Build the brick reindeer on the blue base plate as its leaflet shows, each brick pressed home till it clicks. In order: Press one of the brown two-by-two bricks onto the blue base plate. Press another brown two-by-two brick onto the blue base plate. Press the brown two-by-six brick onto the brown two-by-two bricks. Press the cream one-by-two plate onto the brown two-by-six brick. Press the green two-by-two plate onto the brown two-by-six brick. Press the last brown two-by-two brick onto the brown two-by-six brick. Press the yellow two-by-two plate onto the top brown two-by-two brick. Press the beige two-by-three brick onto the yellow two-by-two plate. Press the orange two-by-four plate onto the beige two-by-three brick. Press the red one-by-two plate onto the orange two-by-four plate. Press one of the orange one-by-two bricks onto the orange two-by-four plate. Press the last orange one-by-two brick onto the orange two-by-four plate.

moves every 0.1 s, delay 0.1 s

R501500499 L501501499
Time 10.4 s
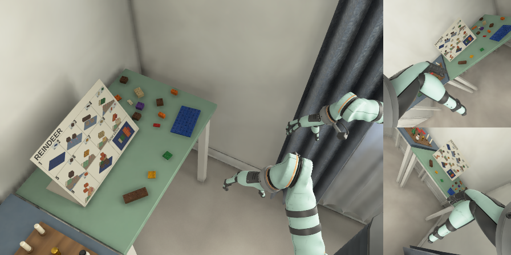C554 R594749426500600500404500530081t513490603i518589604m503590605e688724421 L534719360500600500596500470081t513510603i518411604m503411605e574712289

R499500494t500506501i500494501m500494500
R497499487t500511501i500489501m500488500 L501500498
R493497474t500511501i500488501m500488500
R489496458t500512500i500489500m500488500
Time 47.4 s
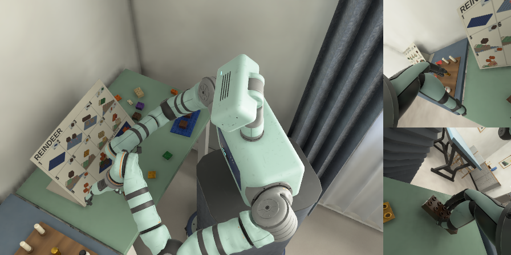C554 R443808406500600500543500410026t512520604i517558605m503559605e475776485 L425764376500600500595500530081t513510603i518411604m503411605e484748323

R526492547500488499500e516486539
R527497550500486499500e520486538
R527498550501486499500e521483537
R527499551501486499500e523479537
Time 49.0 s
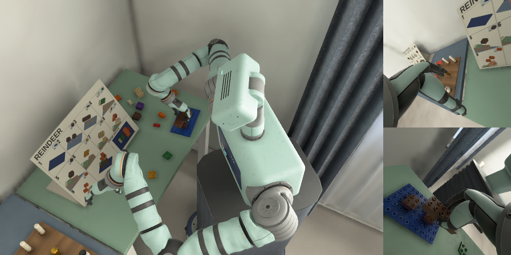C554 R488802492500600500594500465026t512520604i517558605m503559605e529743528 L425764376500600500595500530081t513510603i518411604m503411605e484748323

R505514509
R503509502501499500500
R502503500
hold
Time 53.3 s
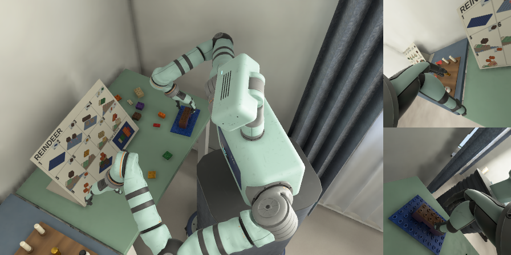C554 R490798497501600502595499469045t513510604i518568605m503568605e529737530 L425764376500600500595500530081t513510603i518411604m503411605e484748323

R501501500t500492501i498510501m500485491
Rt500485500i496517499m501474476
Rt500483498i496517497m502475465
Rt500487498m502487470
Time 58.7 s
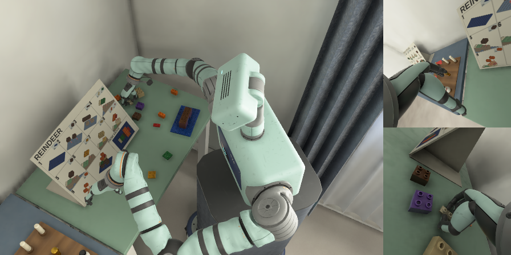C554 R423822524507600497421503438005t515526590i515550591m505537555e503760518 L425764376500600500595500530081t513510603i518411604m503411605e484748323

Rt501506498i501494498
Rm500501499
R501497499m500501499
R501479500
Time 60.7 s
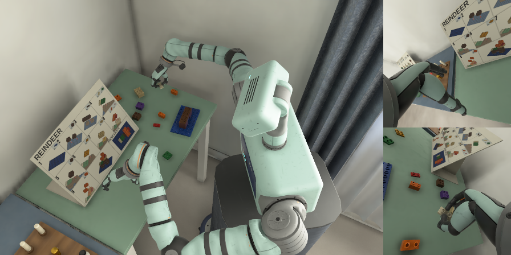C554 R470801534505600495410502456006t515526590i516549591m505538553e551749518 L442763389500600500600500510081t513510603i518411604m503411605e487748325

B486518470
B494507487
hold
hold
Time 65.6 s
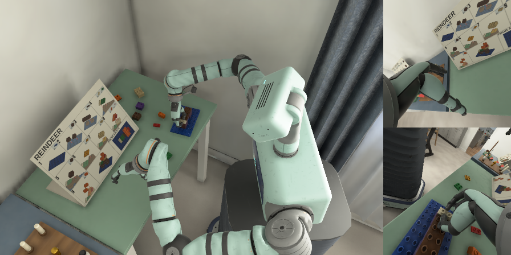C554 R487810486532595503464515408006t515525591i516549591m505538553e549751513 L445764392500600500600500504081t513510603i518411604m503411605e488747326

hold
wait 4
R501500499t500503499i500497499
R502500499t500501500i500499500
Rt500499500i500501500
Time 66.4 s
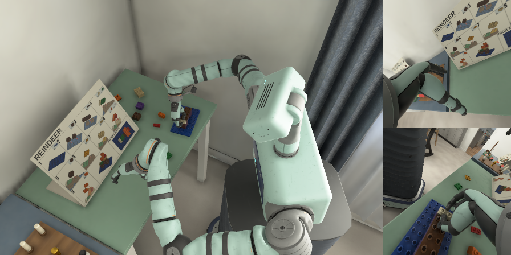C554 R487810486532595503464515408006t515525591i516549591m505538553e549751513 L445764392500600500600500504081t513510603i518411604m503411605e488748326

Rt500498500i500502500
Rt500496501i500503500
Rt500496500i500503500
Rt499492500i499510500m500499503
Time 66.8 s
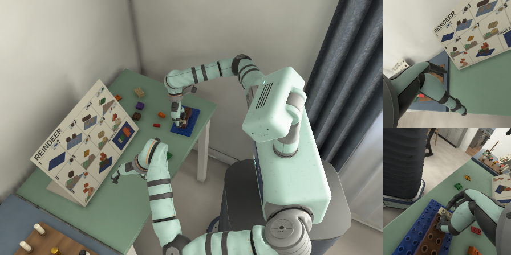C554 R487810486532595503464515408010t515522591i516551591m505538553e550751513 L445764392500600500600500504081t513510603i518411604m503411605e488748326

R500499499t498488500i498515500m500500505
R500492498t498491500i498513500m500500505
R500485496500501500500m500500505
R498484491500510501500i499503500m500499504
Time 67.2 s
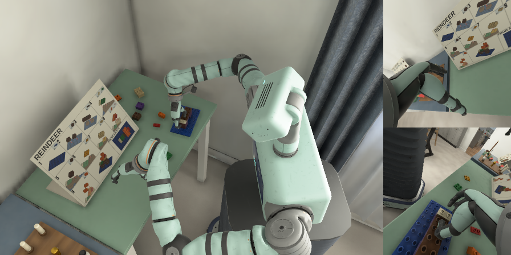C554 R487808486532595503464515408028t513511591i514566591m505537558e550749514 L445764392500600500600500504081t513510603i518411604m503411605e488747326

R495487486500519502500m500499504
R494493483500524503500
R493499482500527504500
R493502481501528504500
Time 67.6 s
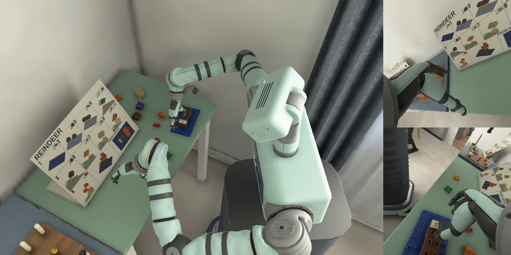C554 R484803480528596495438514423029t513510591i513567591m505536562e555747515 L445764392500600500600500504081t513510603i518411604m503411605e488748326

R494503481501528504500e513506498
R494504481501528504500e511508497
R494504481502528504500e507510496
R494504480503527503500e503515494
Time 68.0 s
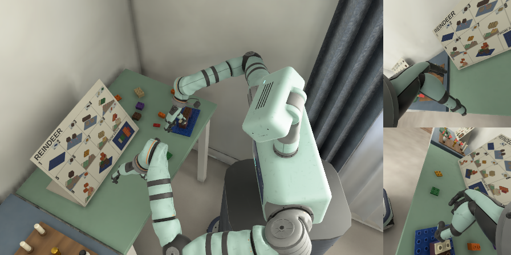C554 R480804472519597486411511456029t513510591i513567591m505536562e560750514 L445764392500600500600500504081t513510603i518411604m503411605e488747326

R494505480503527503500e500521491
R493504481503528503500e497528486
R493504480504528503500
R493504480504528502500
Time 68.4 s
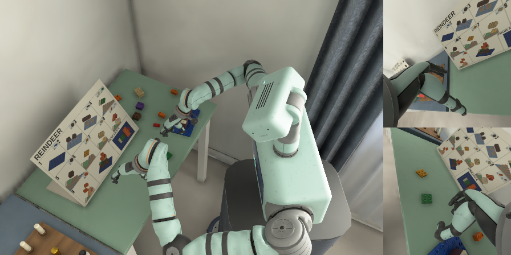C554 R477806463509598485400509497029t513510591i513567591m505536562e559762508 L445764392500600500600500504081t513510603i518411604m503411605e488747326

R493505480504528502500
R493506480504527501500
R493506480504527501500
R495507483505525501500
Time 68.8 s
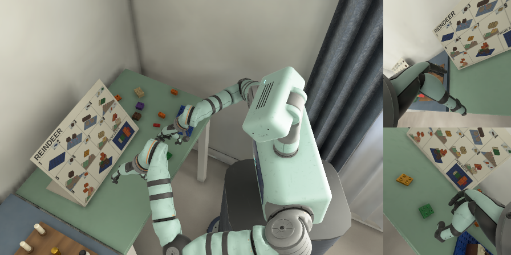C554 R473808455501599488408506539029t513510591i513567591m505536562e552779494 L445764392500600500600500504081t513510603i518411604m503411605e488747326

R496508486504521500500
R498510490503513499500
R500510494502506499500
R501507497
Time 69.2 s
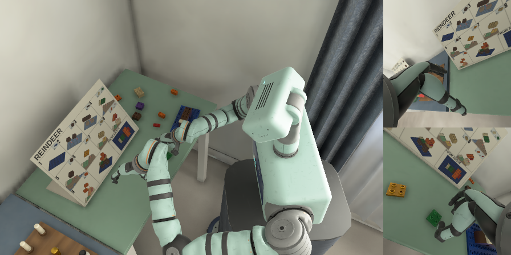C554 R471811450498600492421503562029t513510591i513567591m505536562e548787482 L445764392500600500600500504081t513510603i518411604m503411605e488747326

hold
R501501499500500500500
hold
R500502499
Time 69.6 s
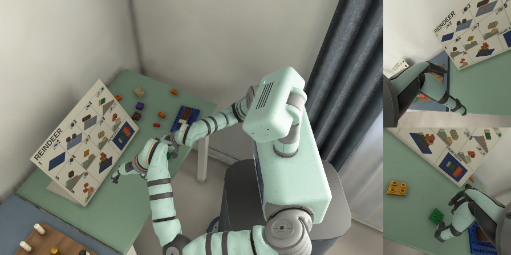C554 R471812450498600493422503562029t513510591i513567591m505536562e548787482 L445764392500600500600500504081t513510603i518411604m503411605e488747326

R500513500500501501500
R500525500500502501500
R500524500
R500517500
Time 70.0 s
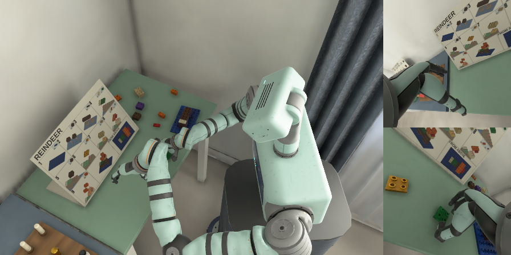C554 R470820450498600493423503564029t513510591i513567591m505536562e549787483 L445764392500600500600500504081t513510603i518411604m503411605e488747326

R501510499
hold
hold
hold
Rt501506500i500495501
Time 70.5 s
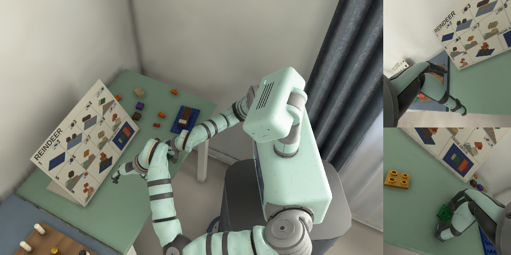C554 R470822450497600493423502564029t513511591i513568591m505536562e549787483 L445764392500600500600500504081t513510603i518411604m503411605e488747326

hold
hold
Ri500495501
hold
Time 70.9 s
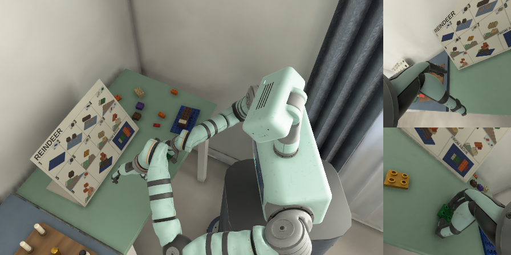C554 R470822450497600493423502564021t514516591i514563591m505536562e549787483 L445764392500600500600500504081t513510603i518411604m503411605e488747326

Rt500501500i500495501
Ri500495501
Rt500502500
Rt500500499i500499500
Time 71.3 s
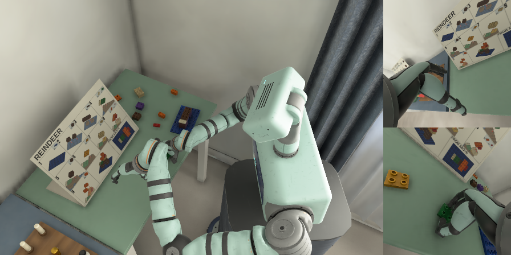C554 R470822450497600493423502564018t514517591i514559591m505536562e549787483 L445764392500600500600500504081t513510603i518411604m503411605e488747326

Rt500502499i500498499m500500499
Rt501505499i501496499m500500497
Ri501495499
Rt501506499i501494499m500500497
Rm500500497
hold
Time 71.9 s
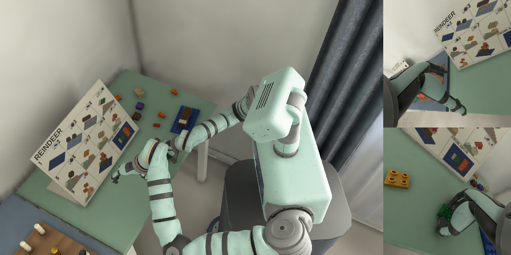C554 R470822450497600493423502564016t514519590i514558591m505536558e549787483 L445764392500600500600500504081t513510603i518411604m503411605e488747326

Rm500500497
hold
R501498499
R501492500m500500498
R503481506500498500500e499496506
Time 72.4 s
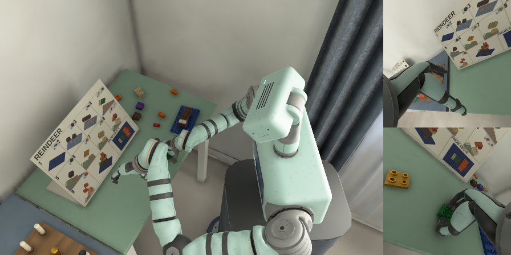C554 R470821450498600493423503564016t514519591i514558591m505536555e549787482 L445764392500600500600500504081t513510603i518411604m503411605e488747326

R508470515500496500500e504489517
R513470527499493500500t500506498i501494498m500501499e513480530
R517478538498490500500
R519485544497489499500
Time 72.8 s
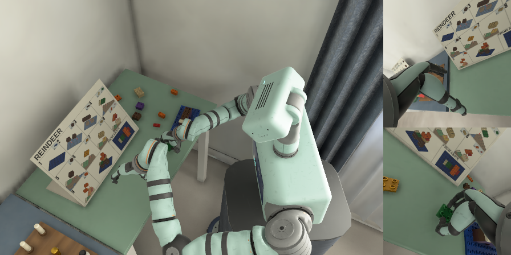C554 R474810459498600491418503557016t514519591i514558591m505537554e556778495 L445764392500600500600500504081t513510603i518411604m503411605e488747326

R520488545497489499500
R520489545498489499500
R520490545498489500500
R519494542498490500500
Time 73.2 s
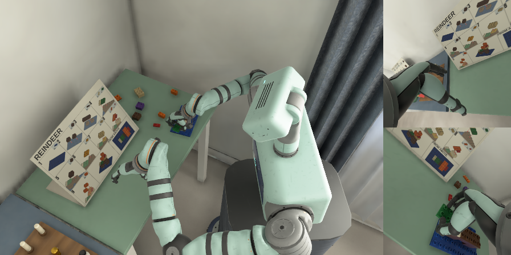C554 R483804479501599487409507542017t514519591i515558591m505537553e573757509 L445764393500600500600500504081t513510603i518411604m503411605e488747326

R516500537499491499500
R511507526499493500500
R506511512
R503510503
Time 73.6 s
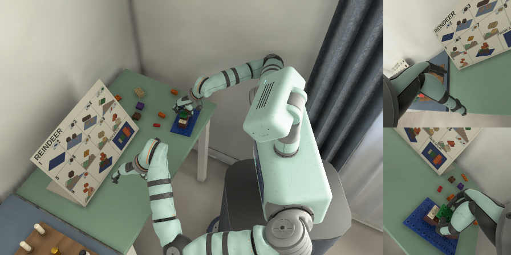C554 R489805493503599485405508530017t514519591i515558591m505537553e581749511 L445764392500600500600500504081t513510603i518411604m503411605e488747326

hold
hold
hold
R500503499498501497500
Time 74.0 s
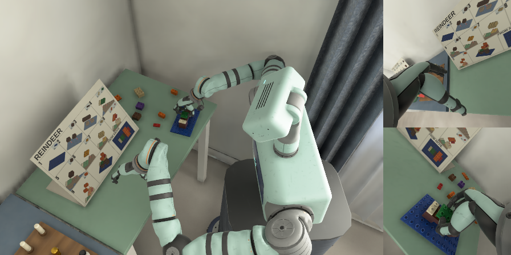C554 R489806493503599485405508531017t514519591i515558591m505537553e581750511 L445764392500600500600500504081t513510603i518411604m503411605e488747326

R499506498496502496500
R499507498497501497500
R500505498
R501504499
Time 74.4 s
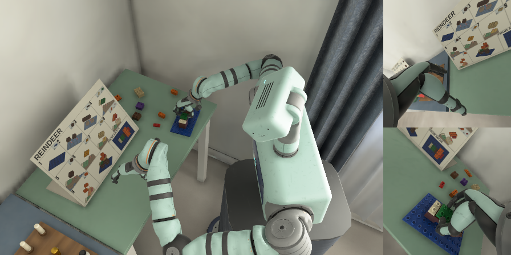C554 R488809493507598481406513531017t514519591i515558591m505537553e579750511 L445764393500600500600500504081t513510603i518411604m503411605e488747326

R501504499
R501503498
hold
hold
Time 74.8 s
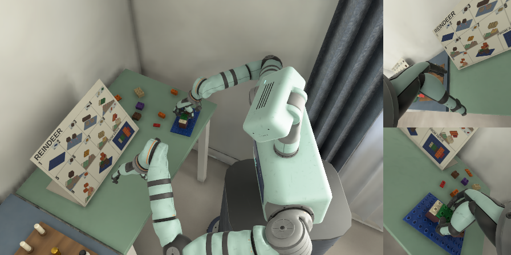C554 R489810493507598481406513532017t514519591i515558591m505537553e578751511 L445764392500600500600500504081t513510603i518411604m503411605e488747326

Rt500507497i501493497
R500504499t500510496i501490496
R500506499t500511496i501489496
R501507499
Rt501511496m500500499
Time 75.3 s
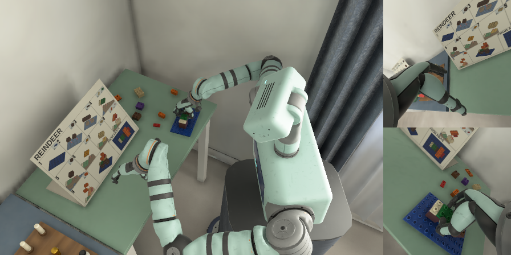C554 R488810493507598481406513532017t514519591i514558591m505537553e578751511 L445764392500600500600500504081t513510603i518411604m503411605e488747326

R501505500
R501507500
hold
hold
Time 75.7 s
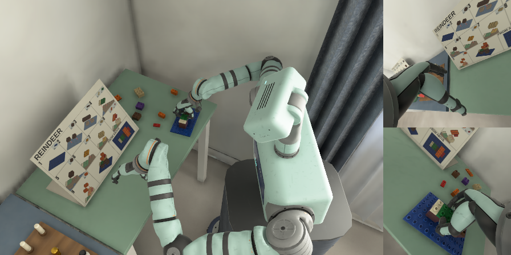C554 R489811493507598481406513531016t514519590i514558590m505537552e578751511 L445764392500600500600500504081t513510603i518411604m503411605e488747326

hold
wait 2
R501501500t500505499i501495499
R501502499t500499500i500499500
Ri500501500
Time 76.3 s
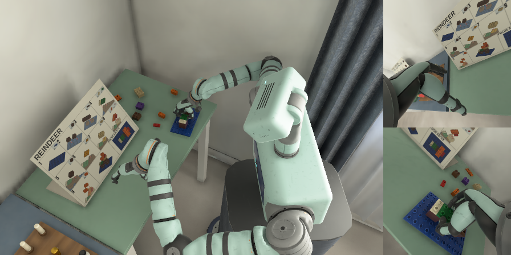C554 R488811493507598481406513531016t514519590i514558591m505537552e578751511 L445764392500600500600500504081t513510603i518411604m503411605e488747326

R501502499t500498500i500502500
Rt500497500i500503500
Rt499497500i499504500
Rt498494500i498510501m500499504
R501499499i499507501m500499506
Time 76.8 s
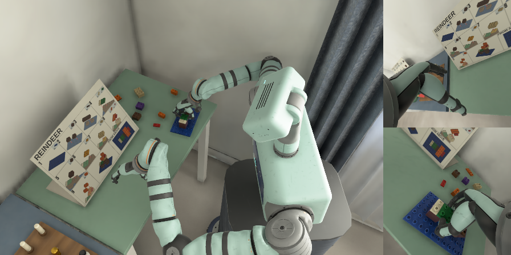C554 R488811493507598481406513532022t514515590i514561590m505537553e578752511 L445764392500600500600500504081t513510603i518411604m503411605e488747326

R500493499m500499506
R496486500t500499500m500500505
R481483502502501500500m500500504
R464484504504502501500
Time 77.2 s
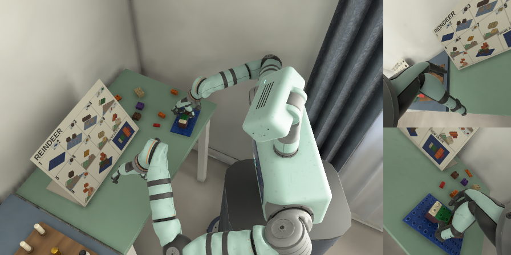C554 R487807493507598481406513532028t513511590i513567591m505536560e574749513 L445764392500600500600500504081t513510603i518411604m503411605e488747326

R453492506505503502500
R449500507505503502500
R447503508505503503500
R447503508506503503500m500500501
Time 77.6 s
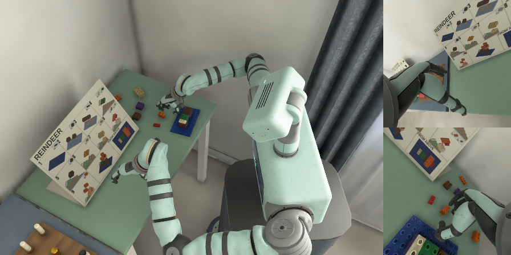C554 R465804496505599488407509536028t513511590i513567591m505536562e554753513 L445764393500600500600500504081t513510603i518411604m503411605e488747326

R448504507506503503500e452519484
R448505506506503503500e453518480
R453507505506502502500e456514479
R461508504505502502500
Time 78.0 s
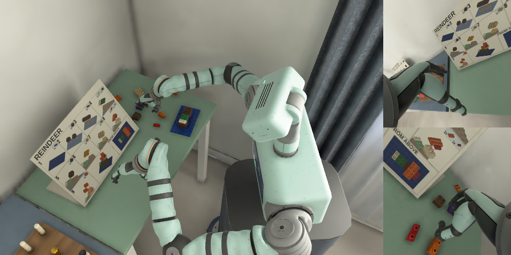C554 R442806500502600496409504541028t513511590i513567591m505536563e534760505 L445764392500600500600500504081t513510603i518411604m503411605e488747326

R476510503
R489511501502501501500
R497507499502500501500
hold
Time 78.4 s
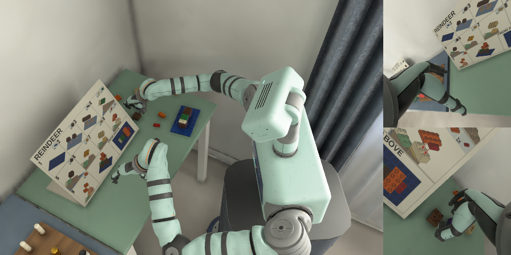C554 R432810502501600499410501543028t513511590i513567591m505536563e527762501 L445764392500600500600500504081t513510603i518411604m503411605e488747326

hold
R502514500500501501500
R503525501
R503523500
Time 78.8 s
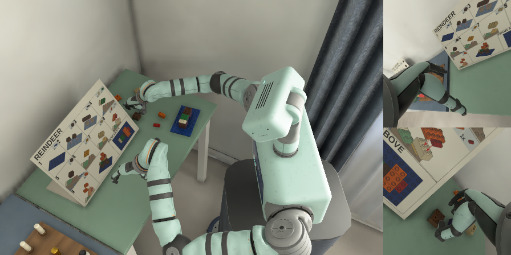C554 R432814502500600500410500543028t513511590i513567591m505536563e528764500 L445764392500600500600500504081t513510603i518411604m503411605e488747326

R502516499500500501500
R501509499
R501503499
hold
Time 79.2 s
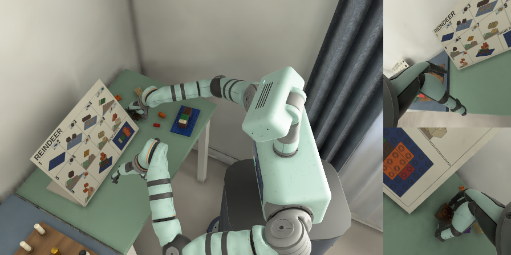C554 R433820502499600500410499543028t513511590i513567591m505536562e528766498 L445764392500600500600500504081t513510603i518411604m503411605e488747326

Rm500501500
Rt500502500i500497500
Rt501505500i501495500m500500501
hold
Ri501495500
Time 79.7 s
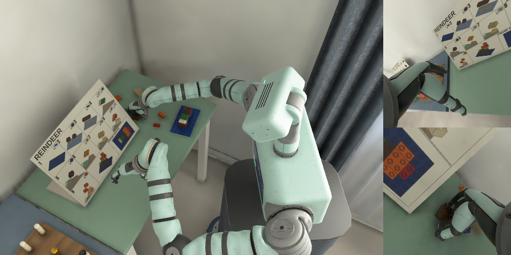C554 R433820502499600500410499543023t513514590i514564591m505537562e528766498 L445764392500600500600500504081t513510603i518411604m503411605e488747326

Rt500502500i500495500
Ri500495500
Rt500498500i500495500
Rt500499500i500500501
